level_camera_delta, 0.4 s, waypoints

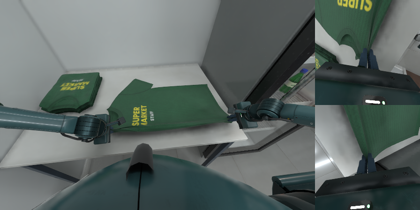R 374 494 350, -5 89 45, -10 -45 89, 4. L -222 493 282, -6 89 45, 10 46 -88, 5. Base. Head -6 48. Camera 1356, 0 74 67, 100 0 0

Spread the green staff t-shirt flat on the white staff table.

R502524477504500501496 L503524476504500501495 B500500500 E500500
